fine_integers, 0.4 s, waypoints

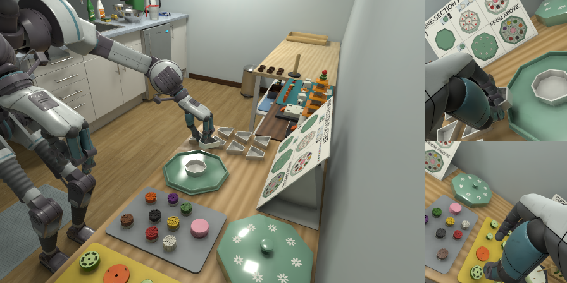R 636 -274 284, 0 0 -100, 100 0 0, 28, tips 21 25 153, 22 91 155, 9 54 93. L 707 226 83, 14 0 -99, -99 -8 -14, 0, tips 22 -49 153, 33 -67 154, 11 -65 154. Base. Camera 1071 -577 647, -31 78 -55, 92 39 5
63635,-27373,28389,22213,22198,-31,2759,2131,2469,15297,2177,9114,15451,851,5421,9310,70656,22578,8271,-22308,20645,-1570,0,2228,-4852,15284,3292,-6722,15415,1074,-6546,15421,0,0,0

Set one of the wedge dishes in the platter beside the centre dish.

63622,-27375,28384,22216,22204,-9,2751,2134,2439,15305,2125,9137,15453,846,5471,9301,71729,18354,6927,-24308,17580,-1546,5,2461,-7504,14146,3076,-5570,14949,780,-5261,14768,15,-4,0
